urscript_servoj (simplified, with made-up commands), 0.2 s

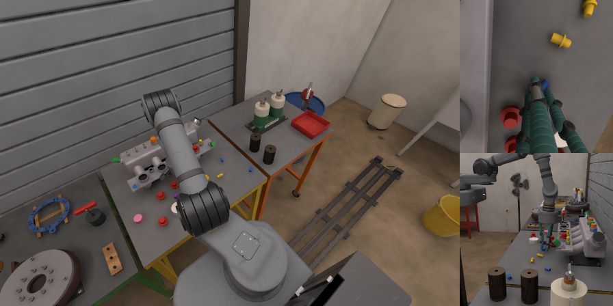R joints -15 25 60 105 -20 20 35, 548 -45 857, -6 -7 -100, -59 -81 9, 27. Torso joints 879. Base. Camera 1 122 1709, 52 -40 -76, -61 -79 0
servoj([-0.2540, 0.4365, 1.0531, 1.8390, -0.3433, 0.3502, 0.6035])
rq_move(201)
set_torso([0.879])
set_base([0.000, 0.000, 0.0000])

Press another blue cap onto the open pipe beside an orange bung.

servoj([-0.2588, 0.4413, 1.0521, 1.8416, -0.3478, 0.3464, 0.6175])
rq_move(255)
set_base([0.000, 0.000, -0.0001])
